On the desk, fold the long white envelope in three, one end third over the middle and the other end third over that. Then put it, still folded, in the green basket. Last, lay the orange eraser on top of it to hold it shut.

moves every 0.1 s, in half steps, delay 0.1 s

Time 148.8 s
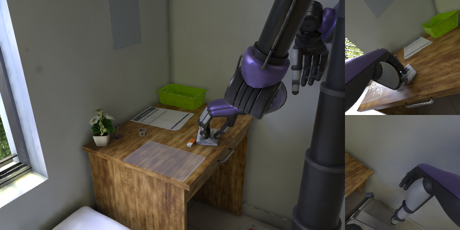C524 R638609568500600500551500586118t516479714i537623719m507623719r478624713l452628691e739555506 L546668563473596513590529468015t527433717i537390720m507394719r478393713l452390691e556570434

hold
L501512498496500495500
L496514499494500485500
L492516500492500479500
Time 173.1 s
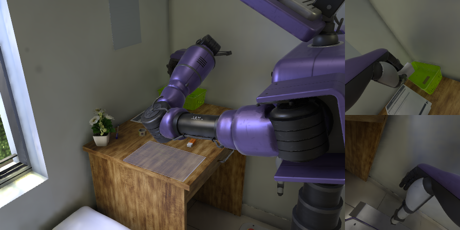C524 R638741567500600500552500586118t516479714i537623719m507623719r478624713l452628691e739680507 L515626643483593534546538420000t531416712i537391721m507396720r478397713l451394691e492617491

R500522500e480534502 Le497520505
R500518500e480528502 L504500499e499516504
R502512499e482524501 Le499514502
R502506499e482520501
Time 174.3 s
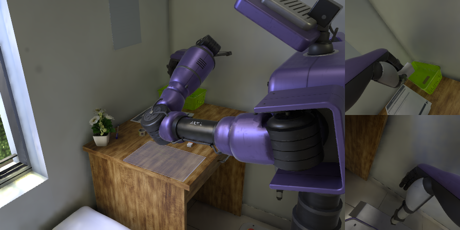C524 R638747567500600500552500586118t516479714i537623719m507623719r478624713l452628691e739685507 L516626644483593534546538420000t531416712i537391721m507396720r478397713l451394691e491620493

L489510562e501430518
L487508577502498501500e507412523
L484506582505496503500e519408530
L486510581e530418533
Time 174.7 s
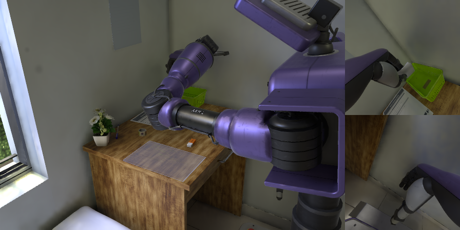C524 R638747567500600500552500586118t516479714i537623719m507623719r478624713l452628691e739685507 L513629656482593532547537420000t531416712i537391721m507396720r478397713l451394691e492604498

L485510577507498504500e542446536
L483516570509496504500e549488538
L489530555509494504500
L494546537508494506500
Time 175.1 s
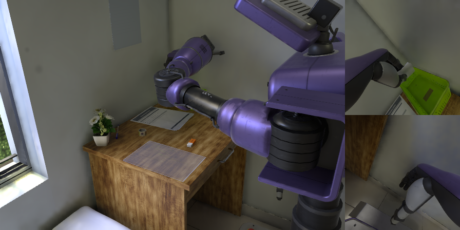C524 R638747567500600500551500586118t516479714i537623719m507623719r478624713l452628691e739685507 L509633674480593531549537421000t531416712i537391721m507396720r478397713l451394691e503588507

L497552520508496506500
L500556506507496504500
L499556502505494503500
L503556503503494503500e522538510
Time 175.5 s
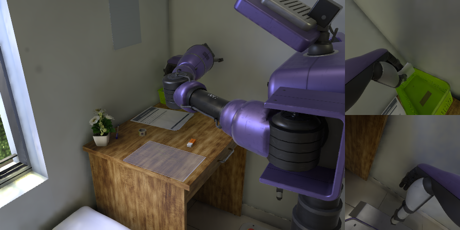C524 R638747567500600500552500586118t516479714i537623719m507623719r478624713l452628691e739685507 L508644679477592531551539423000t531416712i537391721m507396720r478397713l451394691e509595511

L505550503e519530509
L502542499501498502500e517528508
L499538498
L501536498
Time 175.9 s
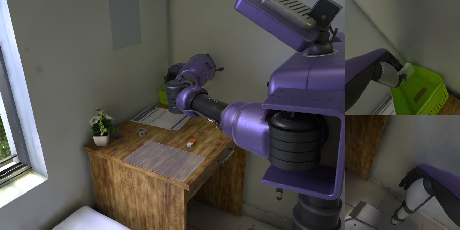C524 R638747567500600500552500586118t516479714i537623719m507623719r478624713l452628691e739685507 L508655680474591532552541425000t531416712i537391721m507396720r478397713l451394691e511600512

L503532497501498502500
L505528494
L512524492
L514516490
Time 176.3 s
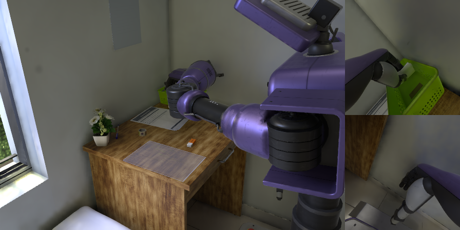C524 R638747567500600500552500586118t516479714i537623719m507623719r478624713l452628691e739685507 L508663680473591532553541426000t531416712i537391721m507396720r478397713l451394691e512605512

L514510490500500500500
L512508490501500502500
L508506493
hold
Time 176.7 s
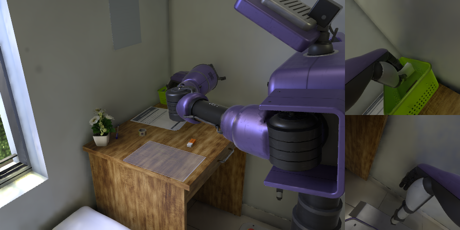C524 R638747567500600500552500586118t516479714i537623719m507623719r478624713l452628691e739685507 L510666678472590533553543426000t531416712i537391721m507396720r478397713l452394691e511607511

hold
hold
hold
hold
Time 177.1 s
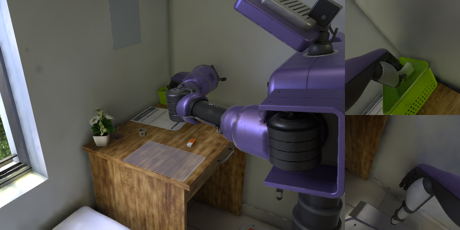C524 R638747567500600500552500586118t516479714i537623719m507623719r478624713l452628691e739685507 L511666678472591532552542426000t531416712i537391721m507396720r478397713l451394691e511608511

Lt499509502
Lt500510503
Lt500510503
Lt499510502i500504499
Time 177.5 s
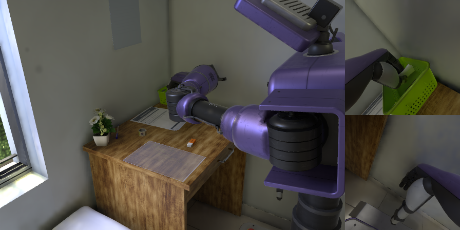C524 R638747567500600500552500586118t516479714i537623719m507623719r478624713l452628691e739685507 L511666678472591532553542426001t531424714i536396720m507397720r478397713l451394691e511608511

Lt499509502
Lt498508502
Lt498509502
Lt499508501
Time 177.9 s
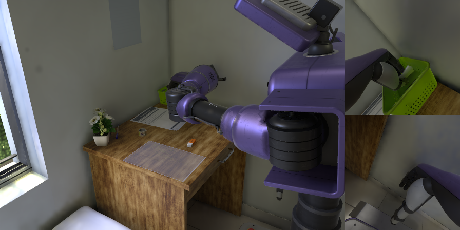C524 R638747567500600500552500586118t516479714i537623719m507623719r478624713l452628691e739685507 L511666678472591532553542426010t529435717i537399720m507398720r478397713l451394691e511608511

Lt499507501
Lt499507501
Lt499507501
Lt499508501
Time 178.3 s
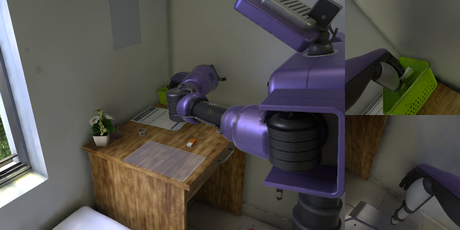C524 R638747567500600500552500586118t516479714i537623719m507623719r478624713l452628691e739685507 L511666678472591532553542426018t528443718i537399720m507398720r478397713l451394691e511608511

Lt499508501
Lt499509501
L507496496t500510501
L514490490499502498500t500511502
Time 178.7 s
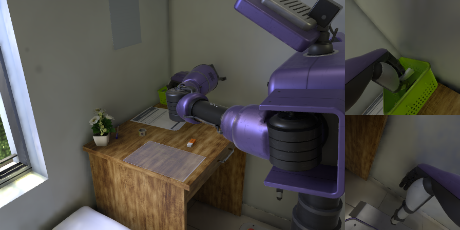C524 R638747567500600500552500586118t516479714i537623719m507623719r478624713l452628691e739685507 L511666678472591532553542426023t527447718i537399720m507398720r478397713l451394691e511607511

L517486487t500511501e495496497
L517484487499502498500t500510501
L519482488498504499500t499506500
L519480488497504497500t498505500
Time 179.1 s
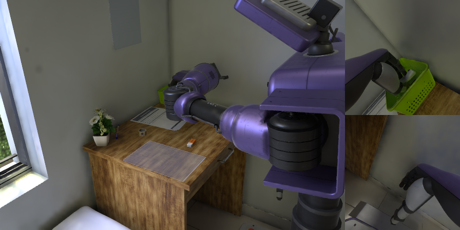C524 R638747568500600500552500586118t516479714i537623719m507623719r478624713l452628691e739685507 L514663676474591533552542425036t527461720i537399720m507398720r478397713l451394691e509606510

L518476489497502497500t498501499
L518472489497504497500
L515460487497504497500t499498499
L509448487496504495500e490478495
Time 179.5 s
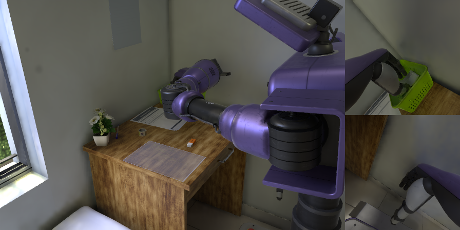C524 R638747568500600500552500586118t516479714i537623719m507623719r478624713l452628691e739685507 L518658673477592532551540423038t525463719i537399720m507398720r478397713l451394691e507604509

L505440488496504495500e491472496
L501436489496504495500e491462496
L503436489494504493500e492444494
L500434487496504495500e490446493
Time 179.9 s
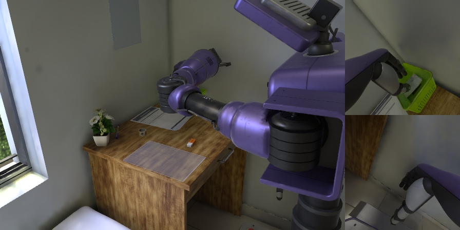C524 R638747567500600500552500586118t516479714i537623719m507623719r478624713l452628691e739685507 L519646671481593531550536421037t525461718i537399720m507398720r478397713l451394691e503596507

L500434471496504495500e478444483
L496442449494502493500e467444472
L491454426491502492500e453458460
L491470405488500493500e443478446
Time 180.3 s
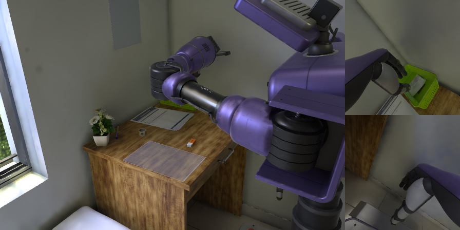C524 R638747567500600500552500586118t516479714i537623719m507623719r478624713l452628691e739685507 L518633663485595529549532419037t525461718i537399720m507398720r478397713l451394691e498581502

L489480397488498493500e444478445
L489482399485498492500e452456443
L492486417483500492500e466460454
L493488442e480482473
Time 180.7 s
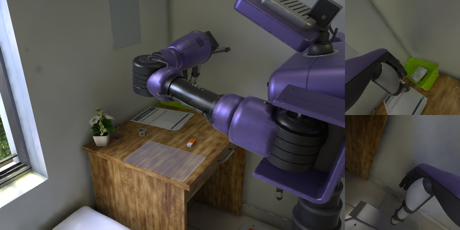C524 R638747567500600500552500586118t516479714i537623719m507623719r478624713l452628691e739685507 L516629641489596525551527418037t525461718i537399720m507398720r478398713l451394691e484572488

L497498468489500497500
hold
hold
hold
